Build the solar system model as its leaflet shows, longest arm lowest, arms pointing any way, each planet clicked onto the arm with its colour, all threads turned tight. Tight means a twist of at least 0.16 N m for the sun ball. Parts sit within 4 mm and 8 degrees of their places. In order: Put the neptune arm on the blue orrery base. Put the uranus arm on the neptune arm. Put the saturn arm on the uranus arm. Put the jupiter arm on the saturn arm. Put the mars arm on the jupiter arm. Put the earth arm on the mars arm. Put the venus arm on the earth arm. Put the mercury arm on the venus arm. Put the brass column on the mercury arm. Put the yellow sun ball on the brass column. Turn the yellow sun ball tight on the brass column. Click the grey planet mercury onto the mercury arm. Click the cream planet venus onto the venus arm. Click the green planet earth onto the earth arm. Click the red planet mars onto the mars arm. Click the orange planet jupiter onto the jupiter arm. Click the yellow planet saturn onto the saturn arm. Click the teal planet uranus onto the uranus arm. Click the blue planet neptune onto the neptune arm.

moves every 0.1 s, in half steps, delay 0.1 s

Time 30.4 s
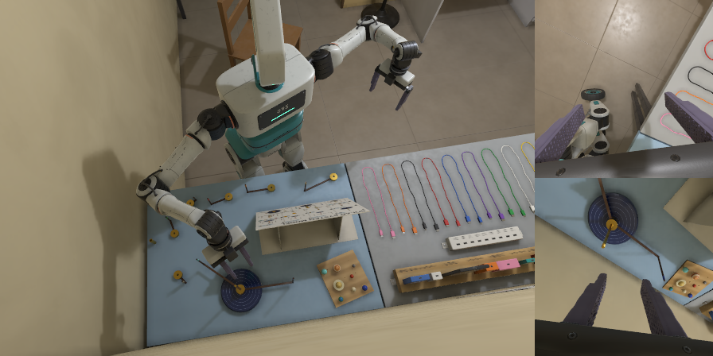C566 R470768289524592469578501562055e395739342 L611782462500600500568500426128e593747527

R582510599502486500500
R582512599502486500500e537498476
R582512599502486500500e548494474
R580510599502486498500
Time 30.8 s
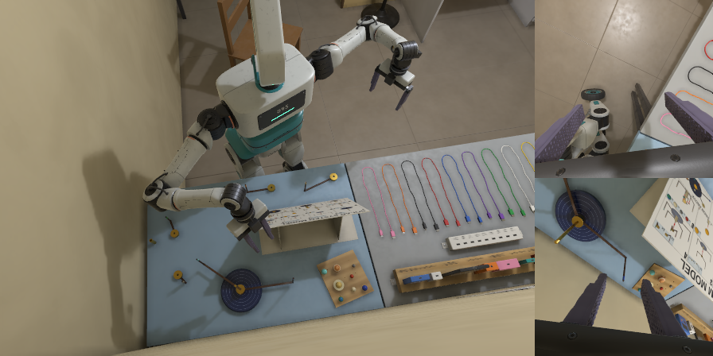C566 R488769311527592471571501570055e404739337 L611782462500600500568500426128e593747527

R581512597502486498500
R581512597502486500500
R582510599502486500500
R582508599500486500500
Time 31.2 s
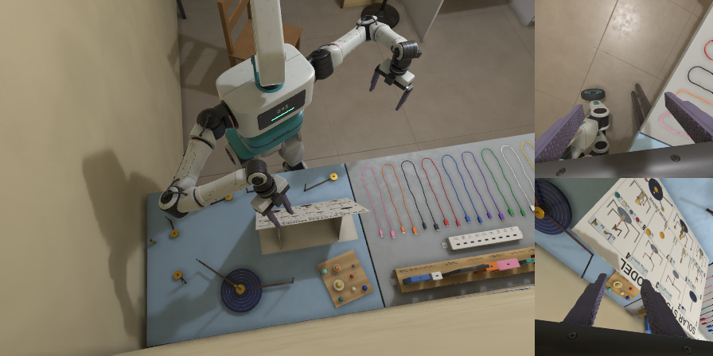C566 R506772332530592475564501577055e422738331 L611782462500600500568500426128e593747527

R581508597500486498500
R579510596502488498500
R580510599502488500500
R580510599500486500500e613478516
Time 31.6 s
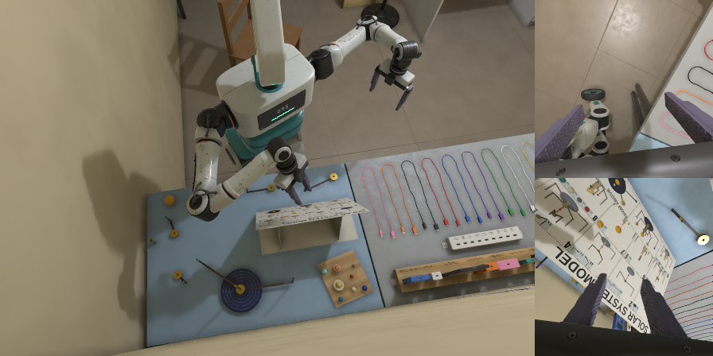C566 R524774354532592478556500583055e448737330 L611782462500600500568500426128e593747527

R580510599500486498500e600458525
R581508597500486498500e599466532
R581510597502486498500e600486541
R581516597502486498500
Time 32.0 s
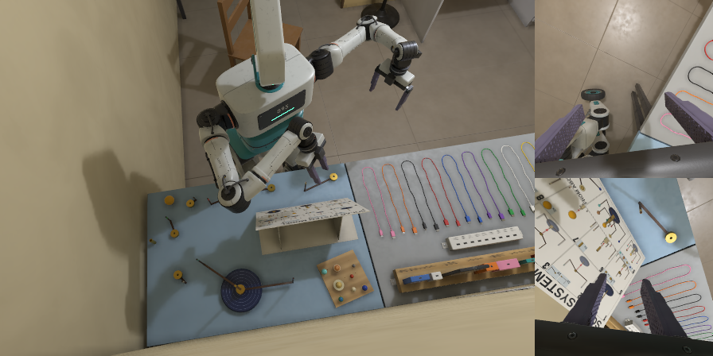C566 R542776376534592481547501588055e471730337 L611782462500600500568500426128e593747527

R575534592500484498500
R568556583500482498500
R551584561502482498500
R534606538502484498500
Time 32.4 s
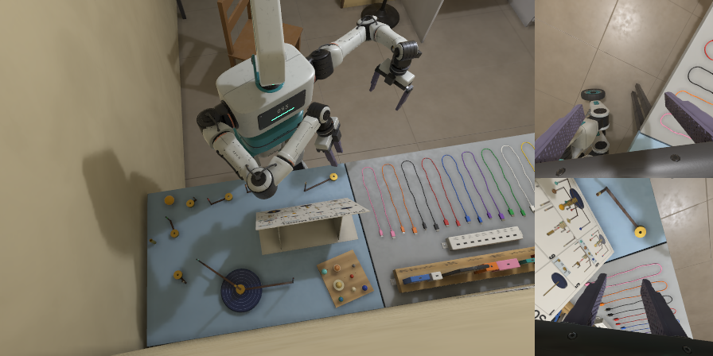C566 R558786395536592485536501593055e488735348 L611782462500600500568500426128e593747527

R518620520502484498500
R505624507500486498500
R500626500500486498500
R500624498502486498500
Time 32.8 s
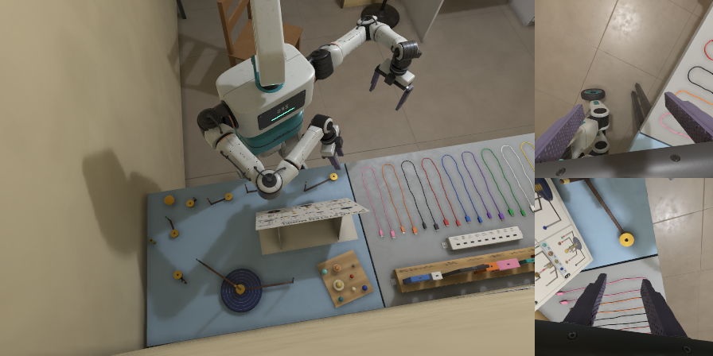C566 R561812400537592489526501597055e488749349 L611782462500600500568500426128e593747527

R498604498502488498500
R498576498500492500500
R500540500
R500512500
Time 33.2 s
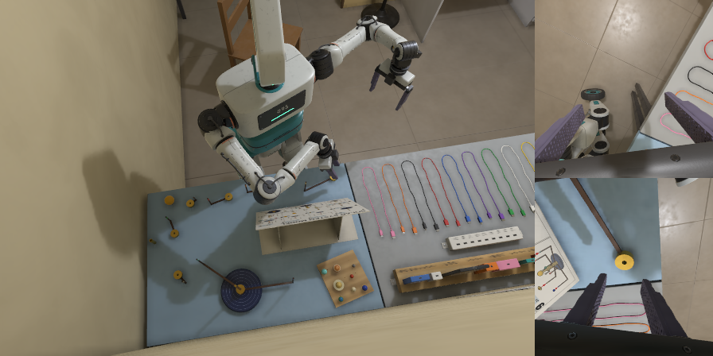C566 R561833400538592493518500598055e486758349 L611782462500600500568500426128e593747527

R498502500
hold
R498504500
R498528498
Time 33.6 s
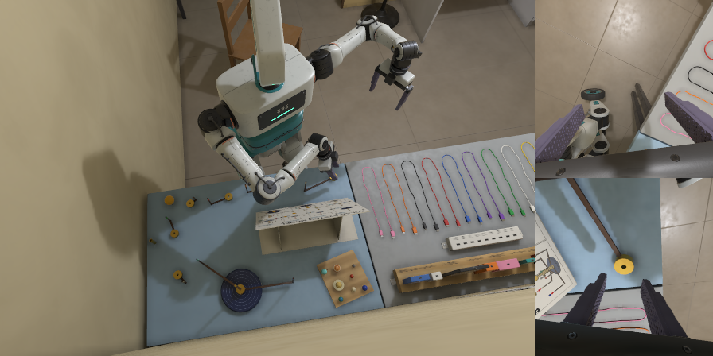C566 R561833400538592493518500598055e486758349 L611782462500600500568500426128e593747527

R499552496
R500550496500498498500
R500536498
R500520500
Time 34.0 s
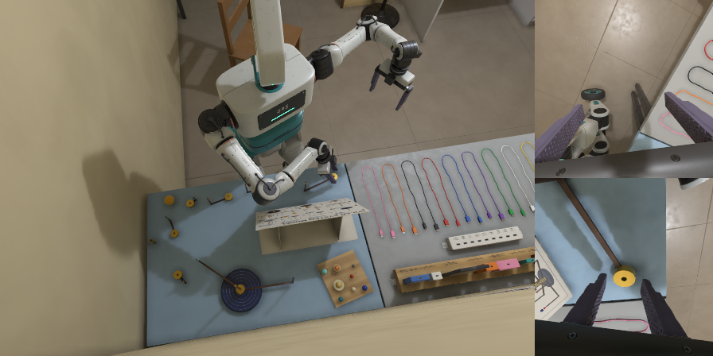C566 R561843399539592493517500598055e485764350 L611782462500600500568500426128e593747527

hold
hold
R500498500500500500460
R500498498500500500460
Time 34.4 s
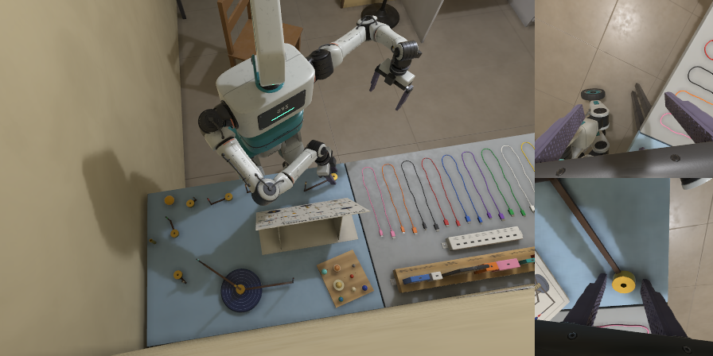C566 R561844399539592493517500598055e485764351 L611782462500600500568500426128e593747527

R500500500500500500460
R500500500500500500460
R500500500500500500490
R500500500500500500490
R500500500500502500490
hold
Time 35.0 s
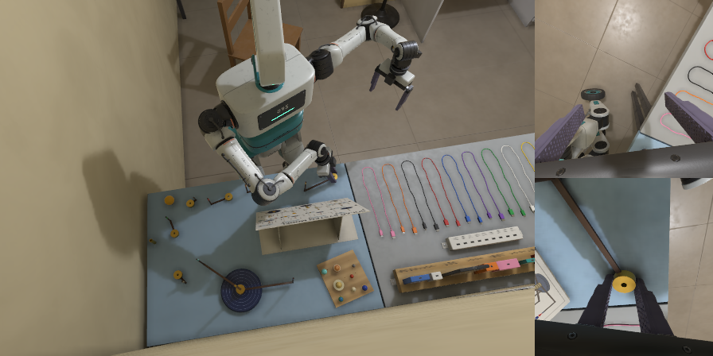C566 R561844399539592493518500598035e485764351 L611782462500600500568500426128e593747527

hold
hold
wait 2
R500464500e505478495
R500426500500504500500e507458489
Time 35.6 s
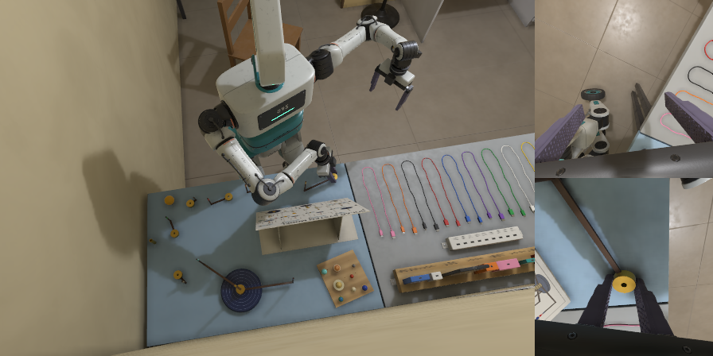C566 R561841399539592493518500598035e485763350 L611782462500600500568500426128e593747527

R500398498500512500500e511446489
R500382498500520500500e515440494
R498374498500522502500
R499374496500522502500
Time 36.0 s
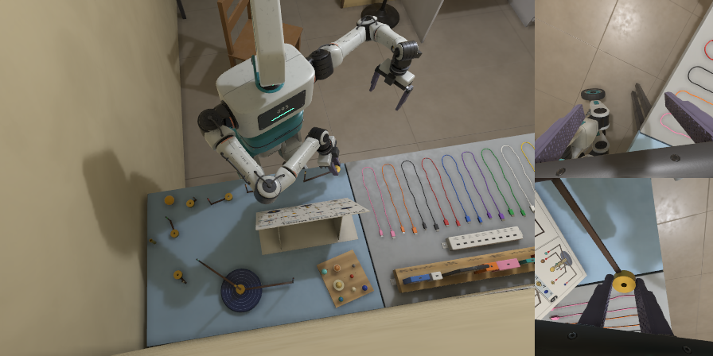C566 R561816398537592488531500595035e488750349 L611782462500600500568500426128e593747527

R491376489500524500500
R481380475500526500500
R464396453500528500500
R446416431500528500500
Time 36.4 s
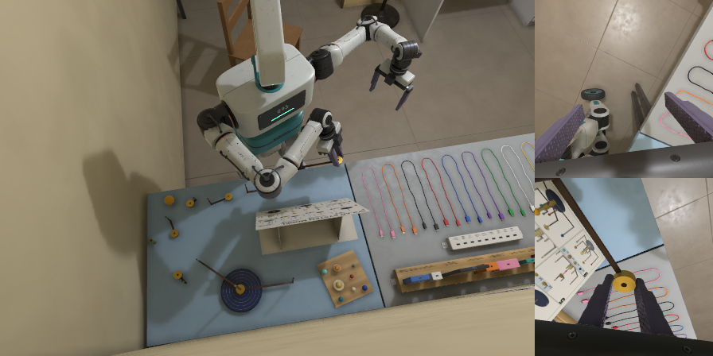C566 R556790393535592482548499588035e487737347 L611782462500600500568500426128e593747527

R434440415500528500500
R425460406500526502500e417464451
R422474402498524502500e401460451
R420480399500524502500e393474456
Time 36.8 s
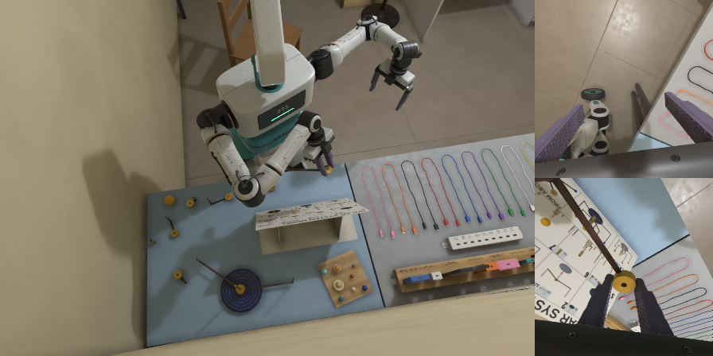C566 R540780373531592475564499577035e468730336 L611782462500600500568500426128e593747527

R418480399500524502500e394494465
R418480399500522502500e392498474
R420482401500522502500e391500482
R420480401500524502500
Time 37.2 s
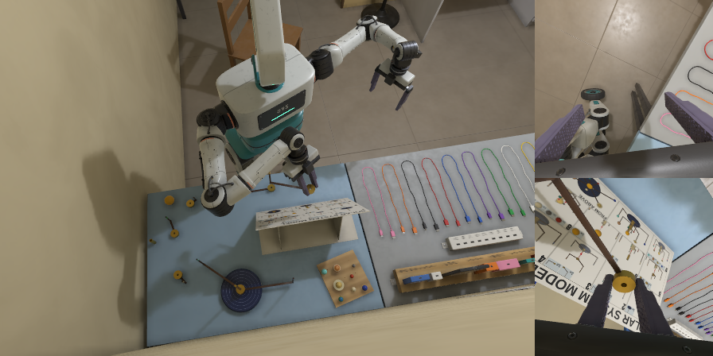C566 R522776351526592471576499565035e444729330 L611782462500600500568500426128e593747527

R420480401498524502500
R420480401498522500500
R420480401500522500500
R420480401500524502500
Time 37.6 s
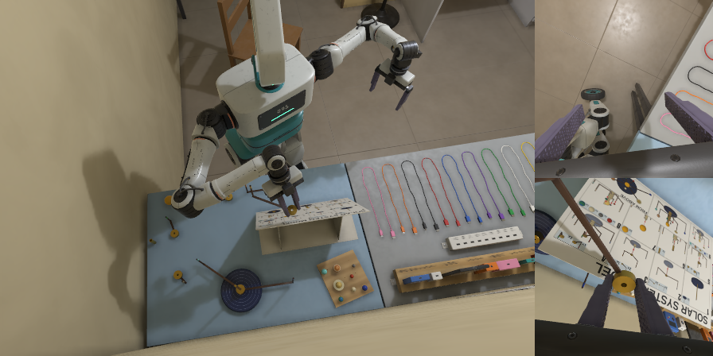C566 R504771329520592467586499550035e421731331 L611782462500600500568500426128e593747527

R419478403498524502500
R419478403498522500500
R419478403500522500500
R419480403500522502500
